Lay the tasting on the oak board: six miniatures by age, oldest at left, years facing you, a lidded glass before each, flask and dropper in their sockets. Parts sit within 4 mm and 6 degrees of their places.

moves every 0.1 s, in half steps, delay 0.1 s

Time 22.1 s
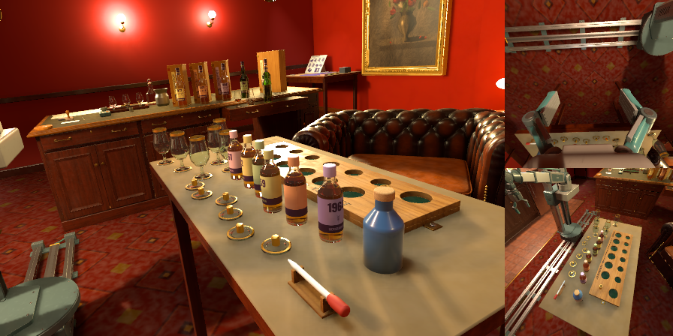C518 R348521373500600500457500590096e336471394

hold
B500498501
B500495505
B500489509
B500483514
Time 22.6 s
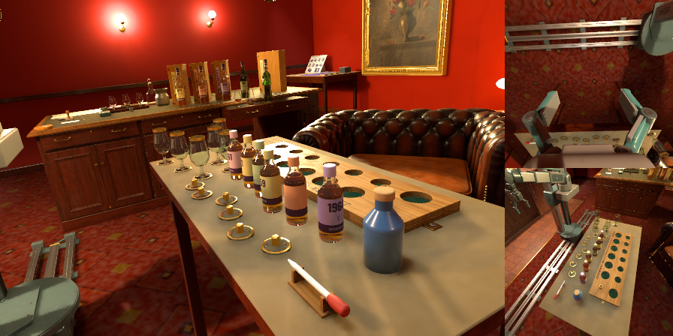C518 R351521373500600500456500590096e338471393

B500477519
B500471524
B499465528
B497460531
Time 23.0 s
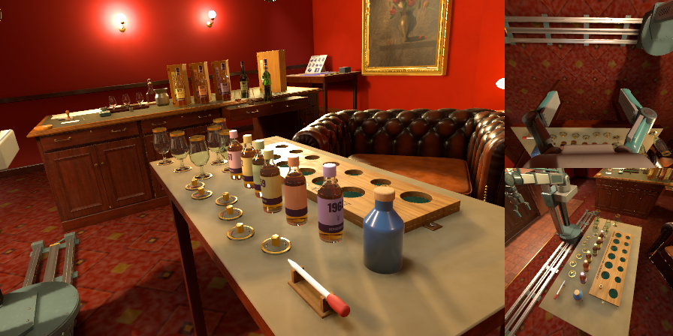C518 R366521369500600500450500587096e352471389

B496456535
B496451539
B494447542
B490442545
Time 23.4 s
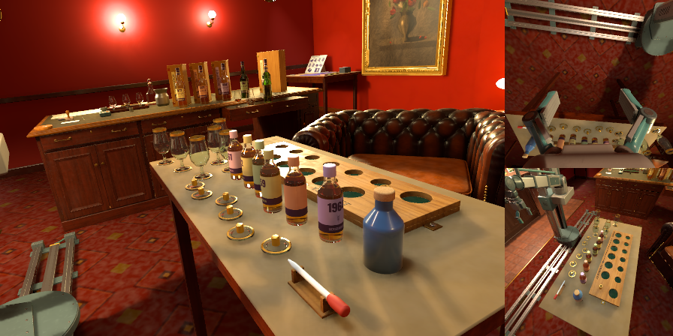C518 R391521364500600500440500580096e374471382

B488439547
B486436550
B482434552
B479432553
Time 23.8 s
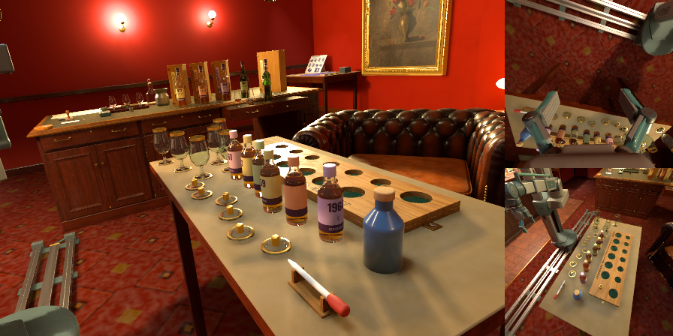C518 R420521359500600500429500570096e402471375

B476431553
B473432554
B470433555
B467435554
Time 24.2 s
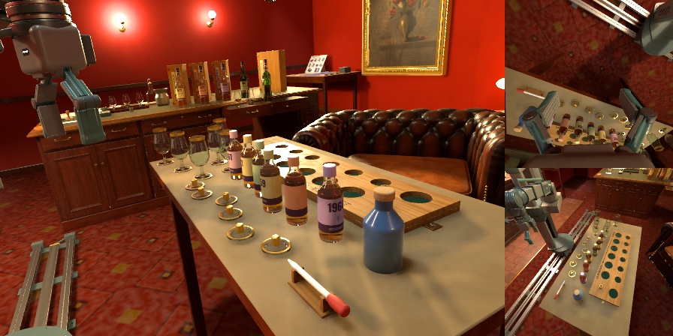C518 R449521356500600500419500558096e428471368

B465437553
B464439552
B463443551
B462447549
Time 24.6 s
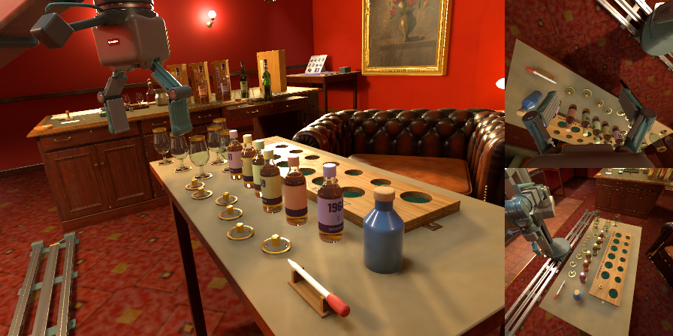C518 R473521354500600500410500544096e451471363

B462452547
B463456544
B465460541
B467465538
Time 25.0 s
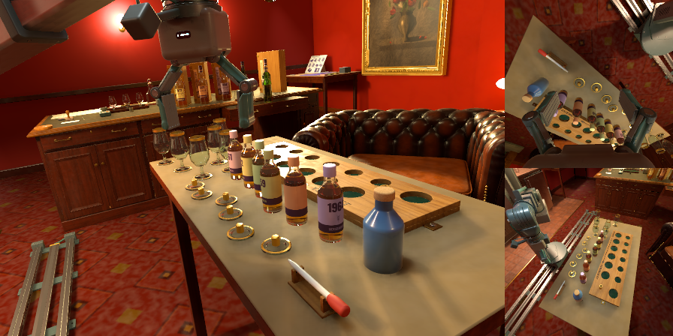C518 R490521355500600500405500532096e467471361

B469470534
B472474530
B476478526
B479483521
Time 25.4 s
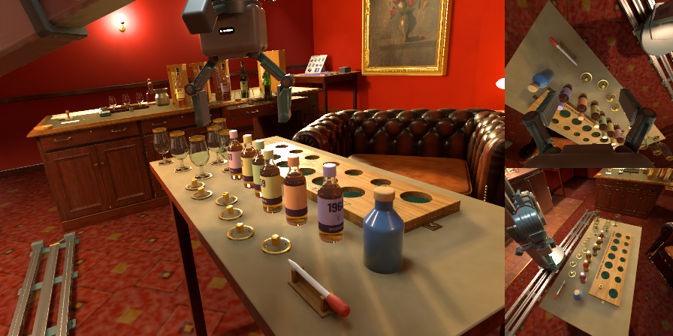C518 R500521357500600500403500523096e476471361

B483487517
B488490513
B493494508
hold
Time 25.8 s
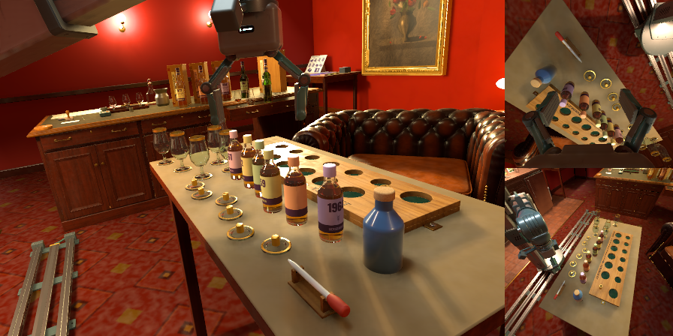C518 R503521358500600500402500519096e479471360

hold
hold
hold
hold
R512506508500488500500
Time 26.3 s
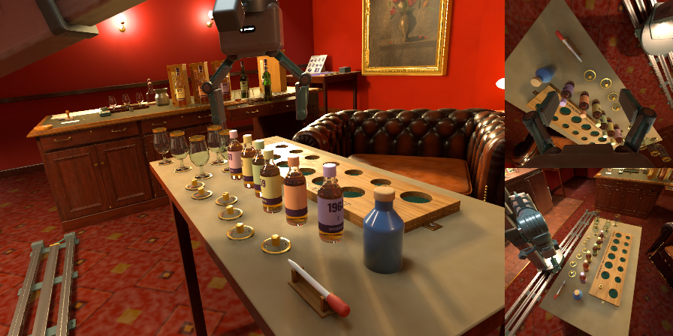C518 R503521358500600500402500519096e479471360

R527512515500474500500
R553524530500450500500
R574532542500432500500
R591540551500416500500
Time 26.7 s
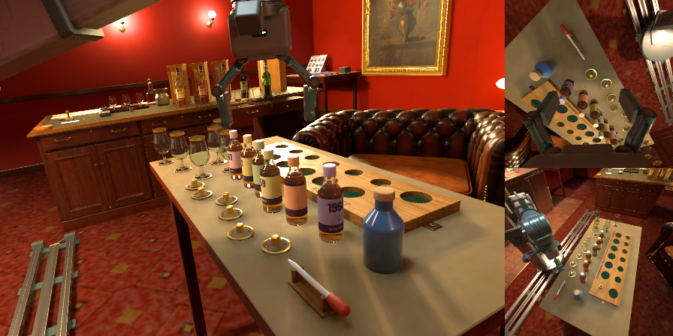C518 R509523361500600500400500500096e487473364

R596544553500410500500
R598544555500408500500
R595544552500410500500
R583536547501420498500
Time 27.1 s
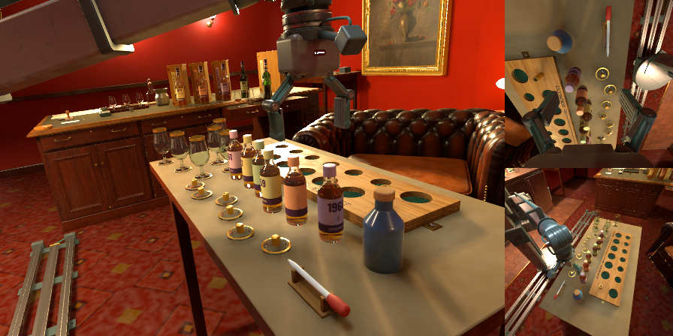C518 R526531370499600500414499449096e503480372

R570530538501434498500
R548520527501454498500
R531514519500470500500
R515508510500484500500
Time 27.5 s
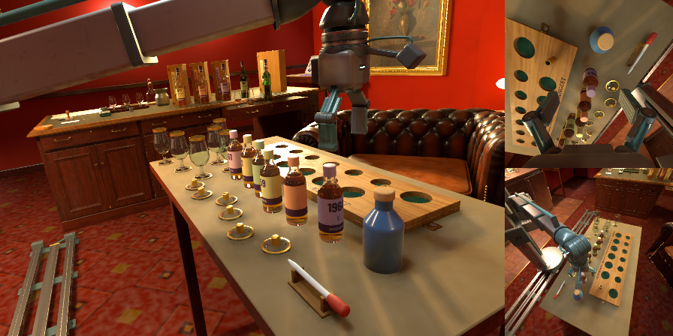C518 R537536376500600500439500420096e513483377

hold
hold
hold
R485500505500520500500
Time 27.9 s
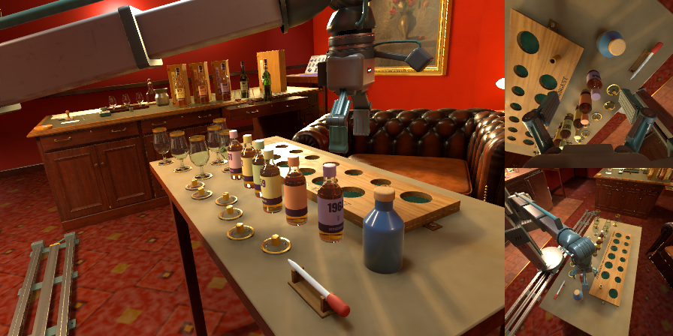C518 R538537377500600500443500417096e514484377

R470500514500540500500
R447500525500566500500
R433500532501584498500
R424500537500596500500
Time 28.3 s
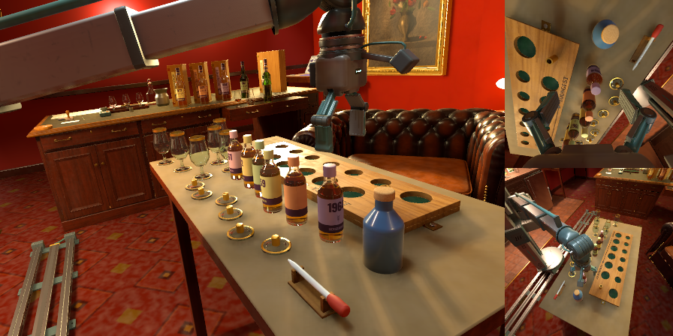C518 R532537380500600500424500435096e506484380

R421500537500600500500
R419500539500600500500
R421500537500600500500
R421500537500600500500
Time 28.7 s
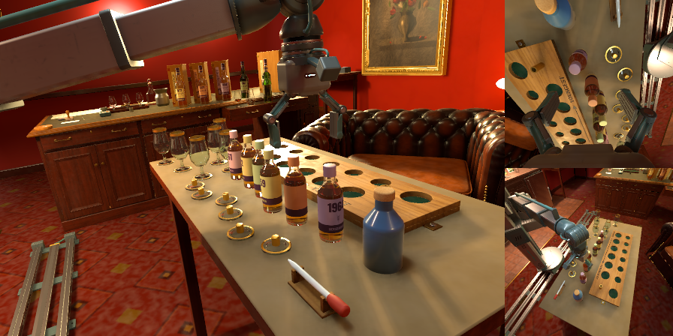C518 R519537387500600500401500490096e492484386

R422500539502600501500
R422500539502600501500
R421500537502600501500
R421500537500602500500
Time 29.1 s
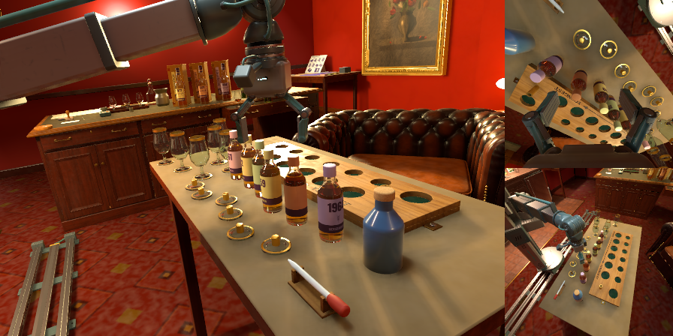C518 R505537393500600500413500548096e478484392

R421500537500600500500
R425500536500596500500
R429502534502588501500
R445502527502570501500
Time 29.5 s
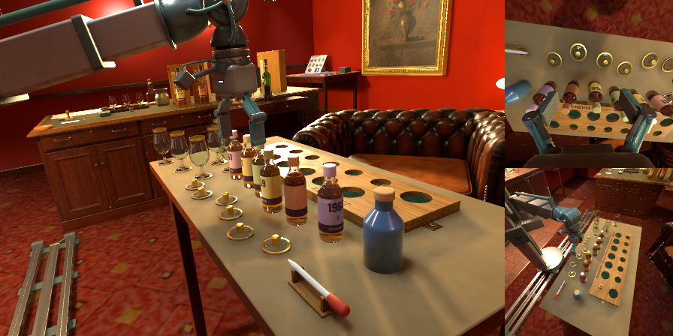C518 R491537400501600500455501589096e465485397

R463500519502550501500
R481500510
R492500503500512500500
hold
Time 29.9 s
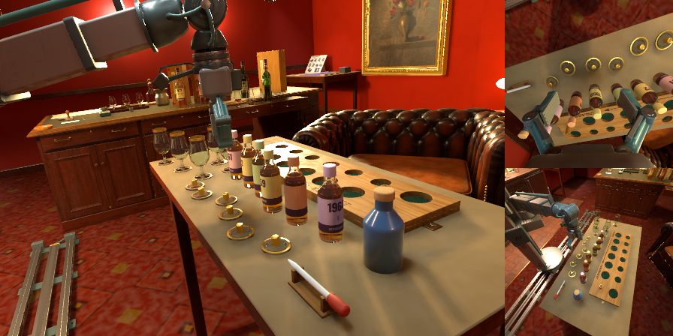C518 R485537403500600500482500598096e460485399

R500500500500500500500
hold
R499500502500502500500
R491500513500514500500
R482498527500532500500
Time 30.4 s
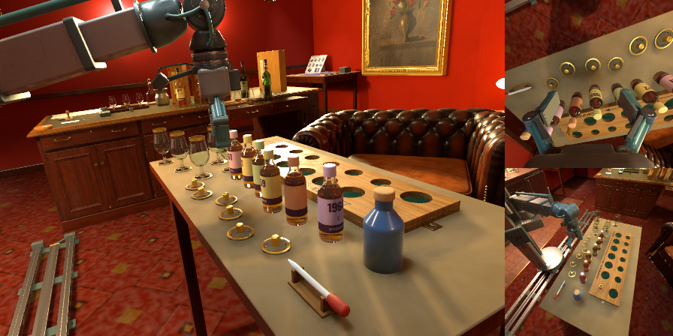C518 R484537403501600500483500599096e460485400

R472498542500558500500
R464498551500580500500
R460498556500590500500
R462498554502588501500
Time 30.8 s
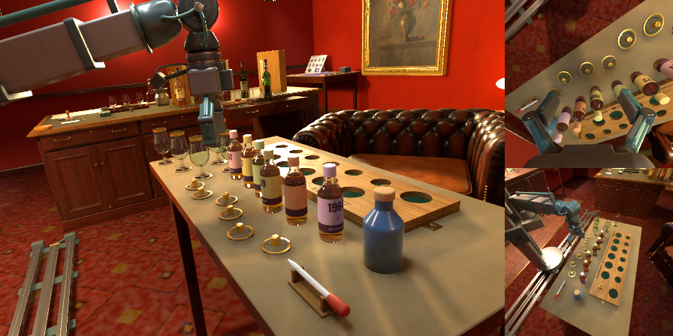C518 R480537411501600500519500598096e454485407

R468500544502568501500
R478500532502544501500
R487500518500522500500
hold
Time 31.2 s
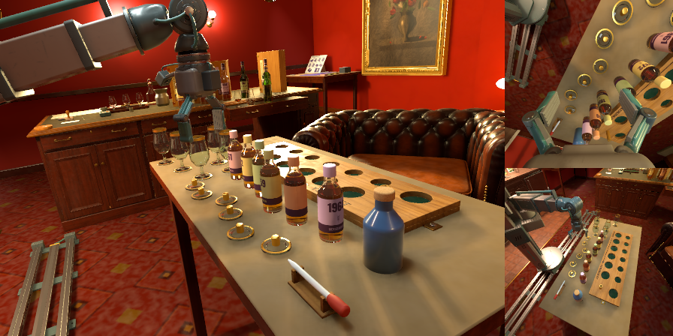C518 R474536418500600500555500584096e450485412

hold
hold
R515500495502504501460
R533502489502512501460
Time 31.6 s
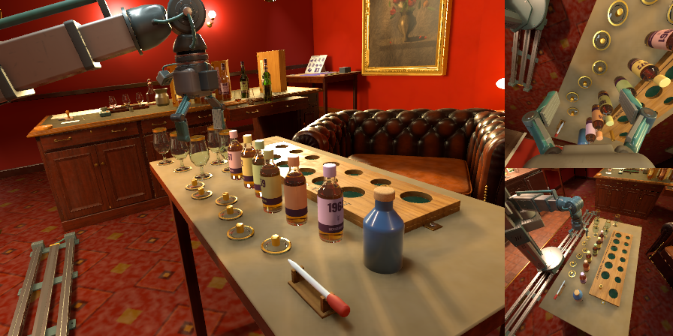C518 R474536418500600500557500582096e451485412

R565502479499532502460
R590504472499550502460
R609504464500568500465
R616504462500576500500
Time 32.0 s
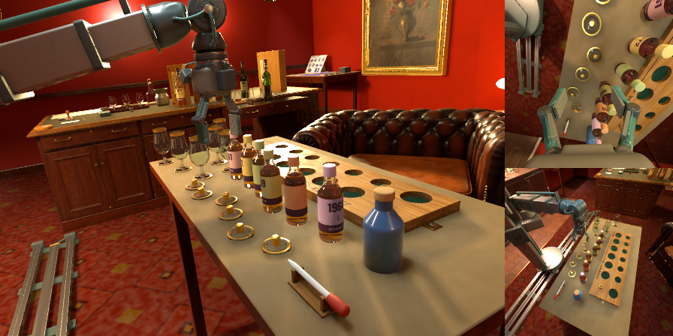C518 R488537414499600500576501565060e465485409

R619504462500580500500
R616504465500578500500
R604504468498566499500
R584504472498550499500
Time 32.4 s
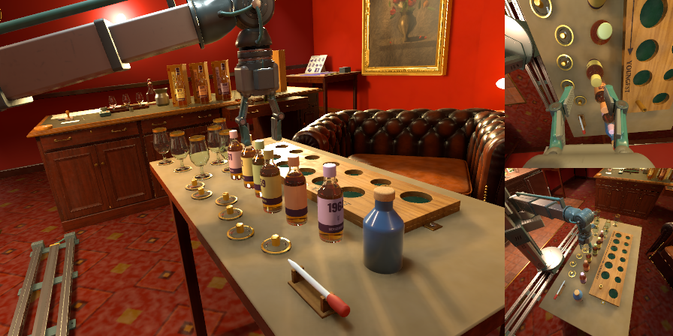C518 R508538408499600500597501523052e485485404

R559502480498530499500
R537502487500518500500
R520500496
hold
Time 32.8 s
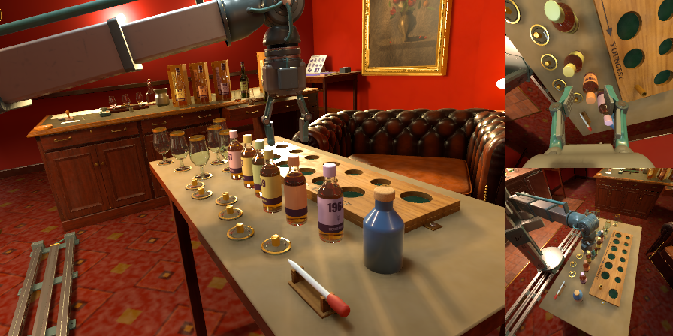C518 R517538405499600500600501509052e493485401

hold
hold
R500512484
R502524470500500497500
R502538454
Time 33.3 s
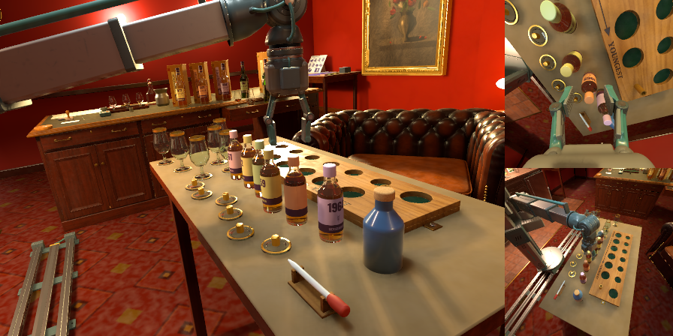C518 R517539404499600500600501509052e493487400

R502542452
R501538464
R501530483500500500486
R502522494
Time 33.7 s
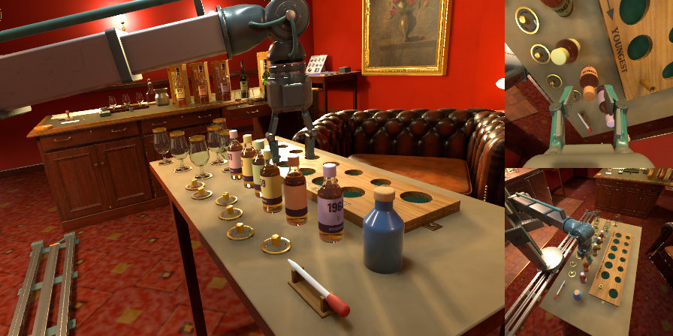C518 R517546397500600500600500508052e493492394

R501514498
hold
R500502500
R500500500500500500462
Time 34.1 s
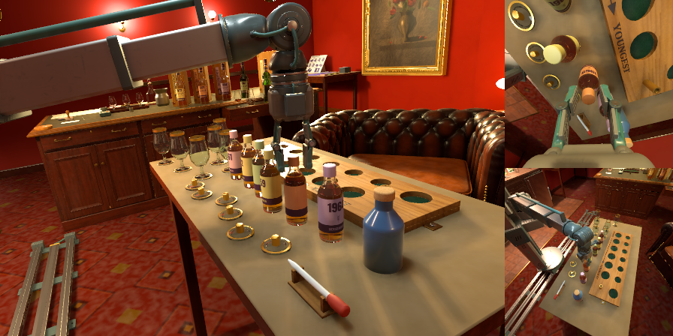C518 R518548396500600500600500508038e493494394

hold
hold
hold
hold
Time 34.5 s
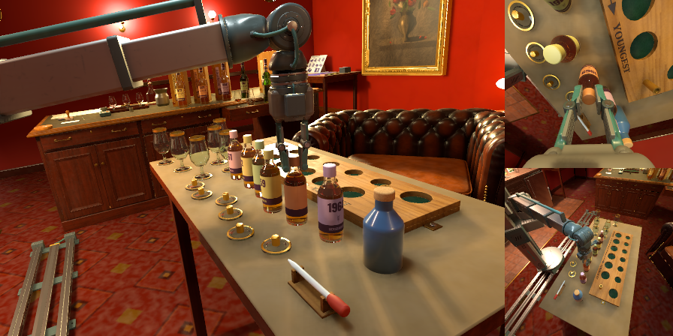C518 R518548396500600500600500508020e493494394

hold
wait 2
R499488502
R502474504500496500500
R513450516500476500500
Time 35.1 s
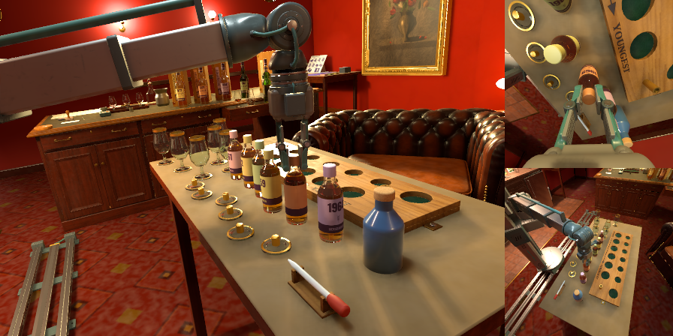C518 R518547396500600500600500509019e493493394

R527432531500452500500
R545424549500426500500
R558426565500406500500
R569440580500396500500
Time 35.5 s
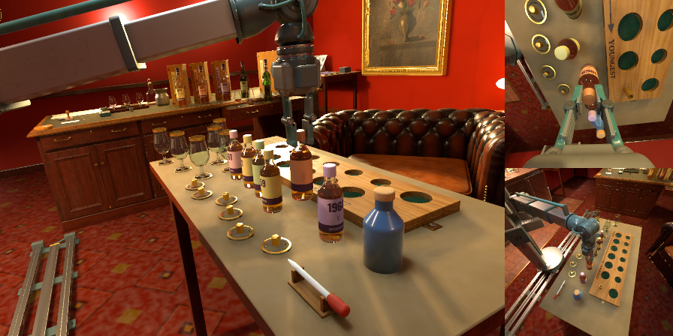C518 R524535404500600500589500546019e500482400

R576452586500392500500
R578464590500392500500
R580474592501390498500
R581484593501390498500
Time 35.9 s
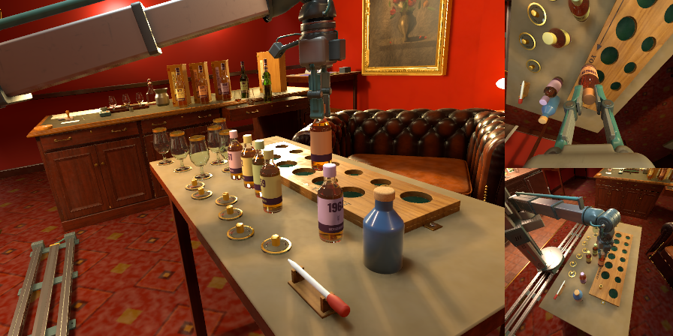C518 R538527419500600500542500591019e514475414

R581496593501390498500
R581514590500392500500
R576530586500394500500
R564550573498408499500
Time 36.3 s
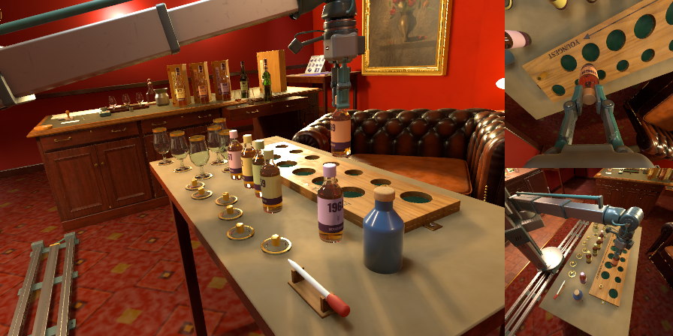C518 R552529435500600500478500598019e528476429

R549560557500426500500
R530556533500454500500
R515542516
R503522505
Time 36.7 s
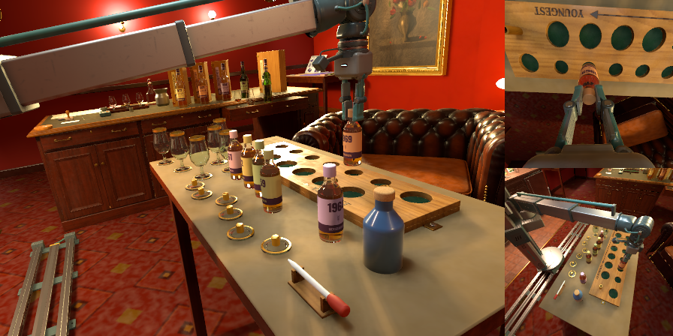C518 R559539442500600500447500585019e535485436

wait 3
R500498500
hold
R501502498
R501508498
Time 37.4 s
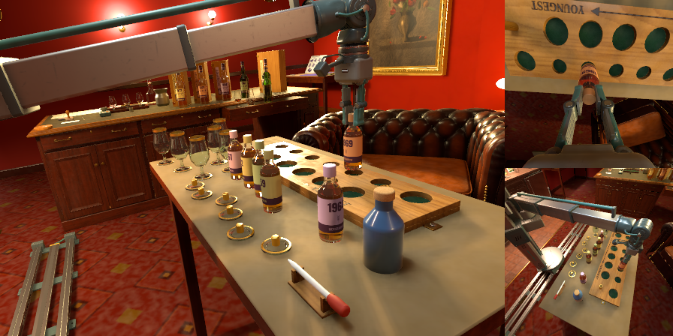C518 R558540443500600500446500584019e535486436

R503512500
R503512500
R501512498
R500510500
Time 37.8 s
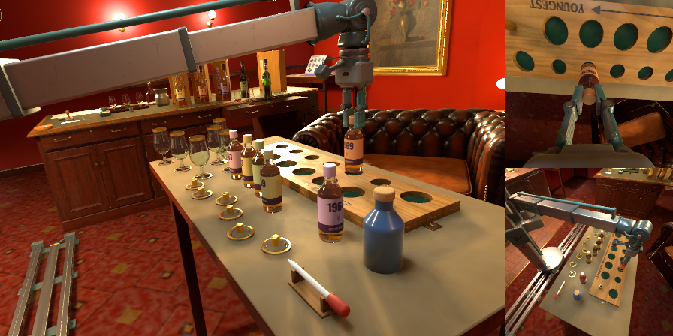C518 R559542443500600500446500584019e535488436

R500512500
R500510500
R500512500
R500510500
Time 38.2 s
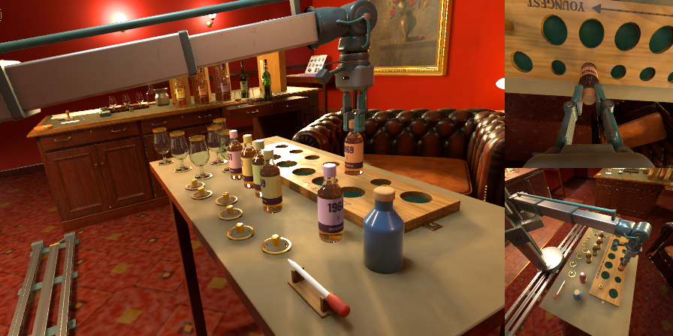C518 R559544443500600500446500584019e535490436

R500508500
hold
hold
hold
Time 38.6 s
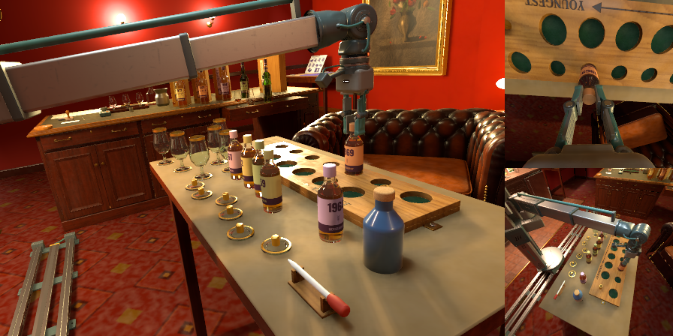C518 R559546443500600500446500584019e535491436

R500500500501500498521
hold
hold
hold
hold
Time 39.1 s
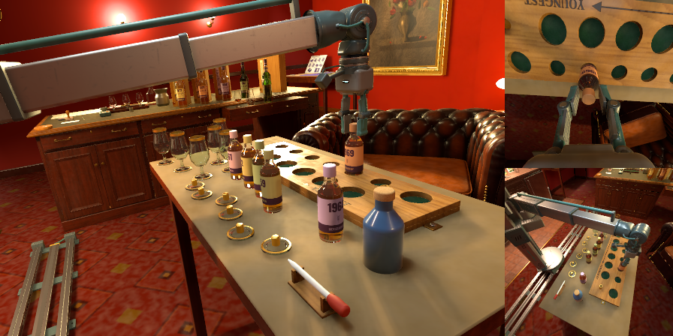C518 R559546443501600501446500584041e535491436

hold
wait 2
R496484499
R490466497500500500511
R469442487500506500500
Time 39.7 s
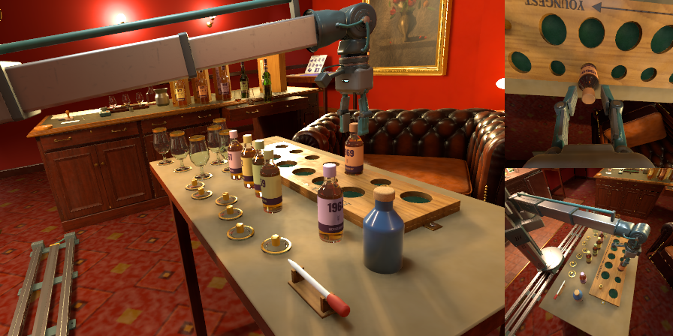C518 R558543442500600501446500584041e534489435

R447430479500514500500
R420436477499524502500
R402452482499530502500
R389474495499534502500
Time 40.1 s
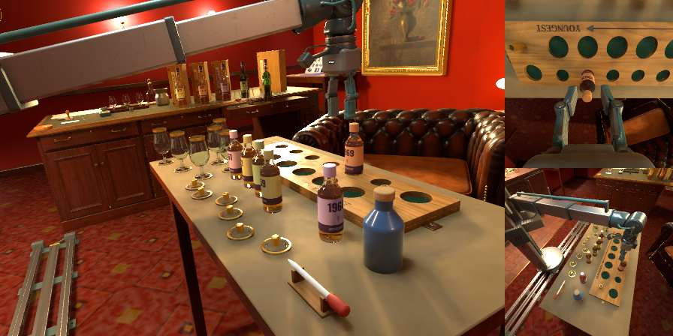C518 R547532439500600500457500590047e523480432

R381492507500538500500
R378504517500542500500
R378510522500544500500
R380514527499544502500
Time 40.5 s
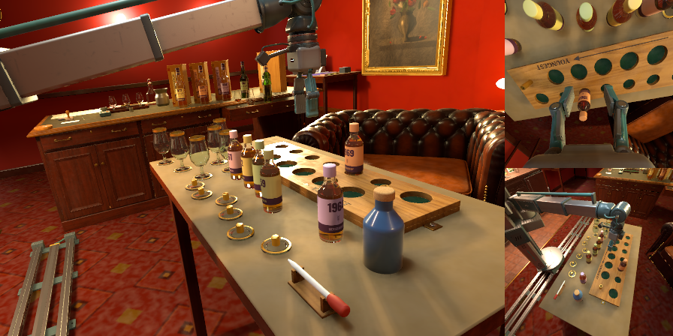C518 R525532441501600500480500598052e502480433

R380518529499542502500
R382520531500540500500
R382520531500536500500
R393518527500530500500
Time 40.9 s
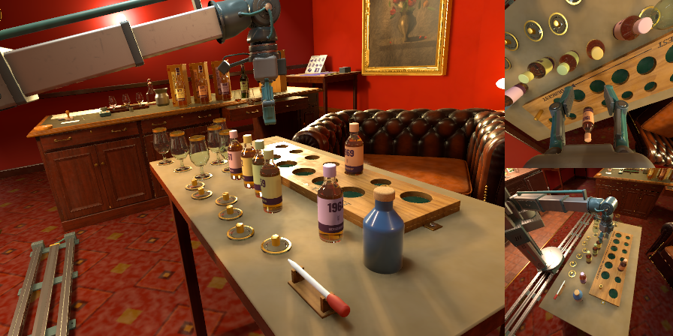C518 R505535446501600500505500600052e481483438

R411516521502522501500
R437512515502514501500
R460508510502508501500
hold
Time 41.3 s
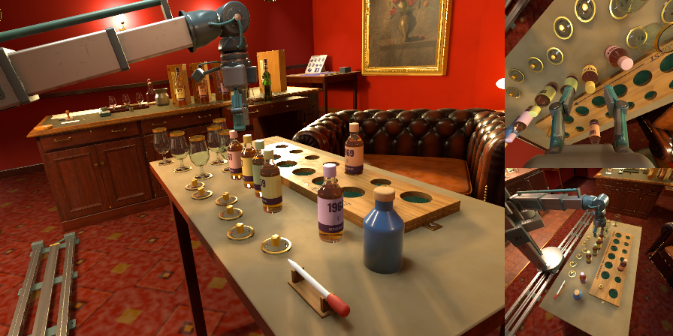C518 R492538449500600500516500599052e469485440

R492502503
hold
R500500500
hold
R503502500
R508512499
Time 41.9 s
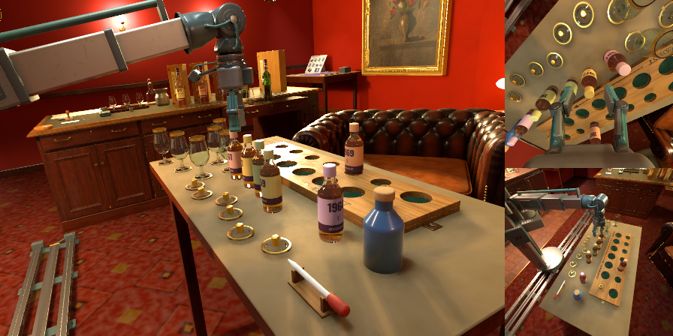C518 R491538450500600500516500599052e468485440

R518524497
R525536495
R529542493499500502500
R521540497
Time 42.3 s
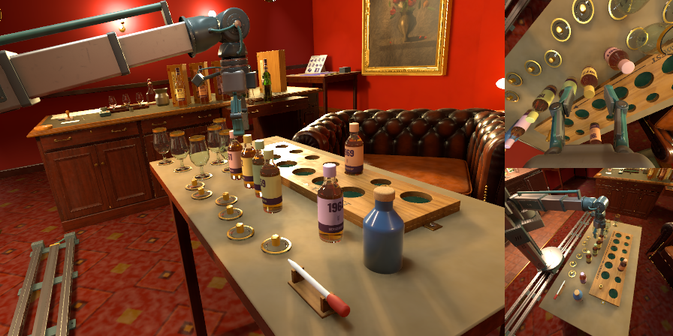C518 R494542449500600500516500599052e472490439

R511532499500500500485
R503522500
R500514500
hold
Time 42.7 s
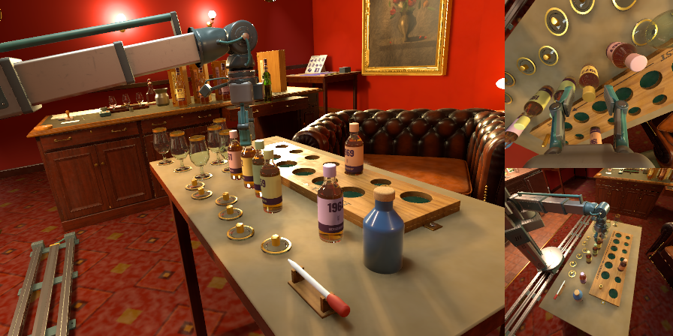C518 R496548449500600500516500599045e473494439

hold
R500500500500500500463
hold
hold
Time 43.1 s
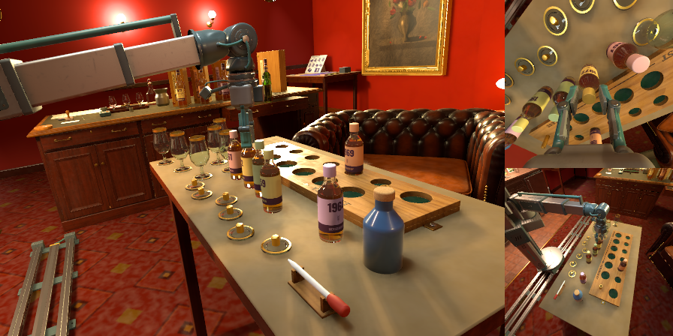C518 R496548449500600500516500599026e473494439

hold
hold
hold
R500488500
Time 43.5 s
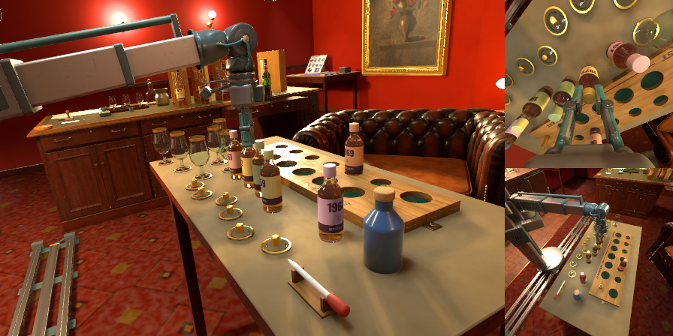C518 R496548449500600500516500599020e473494439

R504474501
R519448506500498500500
R537430506500494500500
R564422502500488500500
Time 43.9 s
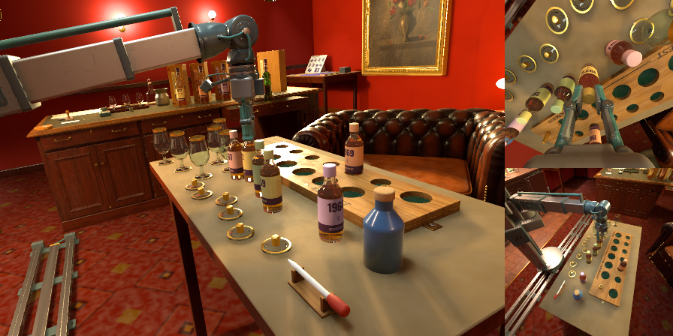C518 R499541449500600500515500599019e476488440

R585426493500482500500
R603440475500476500500
R613452457500470500500
R619464441500468500500
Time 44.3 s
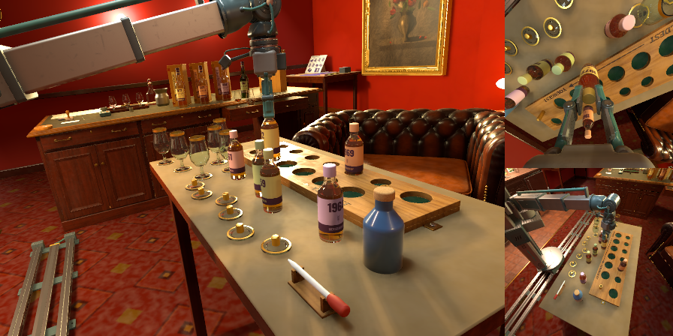C518 R515530446499600500501500600020e492478438

R620470434498466499500
R619478431498466499500
R619484431498464499500
R621492432500466500500
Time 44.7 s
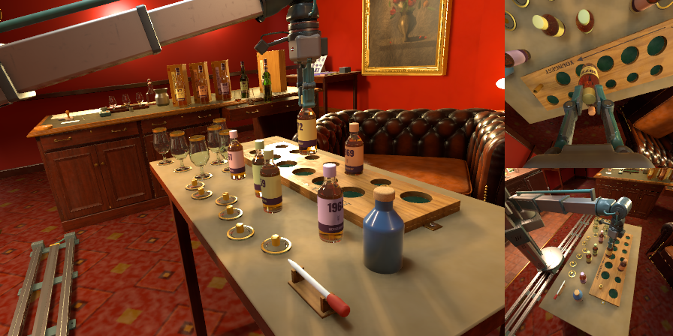C518 R536525434500600499481501598020e513474428

R623502439500468500500
R624520450500470500500
R621540464501474498500
R603558475501480498500
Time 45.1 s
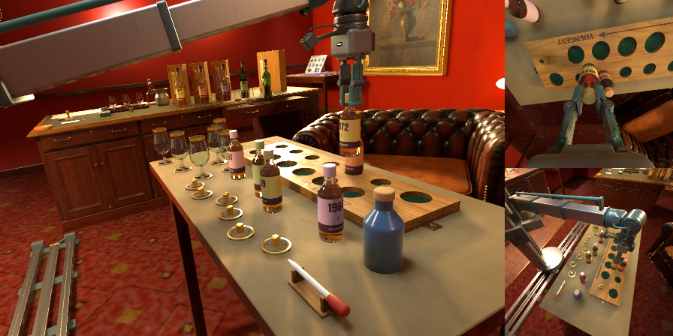C518 R558528425499600500463500593020e534476420

R577566484500486500500
R545558491
R520544496
R506522500
